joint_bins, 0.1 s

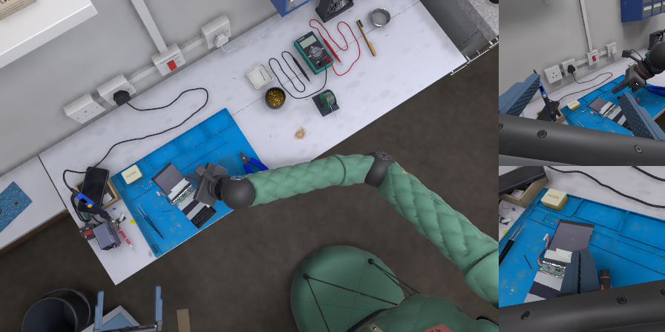R joints 52 5 -57 100 24 -76 -148, 797 264 824, 60 46 -65, 61 -79 0, 1. L joints -4 44 37 132 85 -55 139, 603 493 1032, 86 -50 -7, -48 -76 -43, 110. Torso joints 518. Camera 603 171 1804, 13 -8 -99, -54 -84 -1

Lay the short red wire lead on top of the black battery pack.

126 125 125 126 127 131 128 2 128 129 128 128 128 128 129 255 127
